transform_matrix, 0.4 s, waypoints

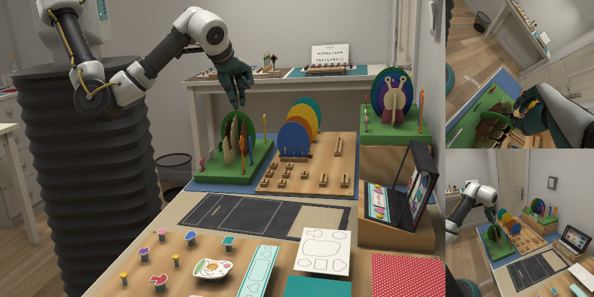R 451 -234 150, 19 -6 -98, 29 96 0, 13, tips 16 32 125, 24 61 126, 6 61 125, -10 40 66, -21 39 60. Base. Camera 445 -1313 383, -4 95 -31, 100 1 -9
matrix: -0.938 0.289 0.190 0.451 0.283 0.957 -0.058 -0.234 -0.199 -0.001 -0.980 0.150; gripper: 0.013; thumb: 0.016 0.032 0.125; index: 0.024 0.061 0.126; middle: 0.006 0.061 0.125; ring: -0.010 0.040 0.066; little: -0.021 0.039 0.060
base: 0.000 0.000 0.000

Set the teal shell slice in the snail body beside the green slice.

matrix: -0.933 0.288 0.218 0.562 0.280 0.958 -0.066 -0.142 -0.227 0.000 -0.974 0.152; thumb: 0.015 0.033 0.125; index: 0.024 0.060 0.126; middle: 0.006 0.062 0.125; little: -0.021 0.039 0.059
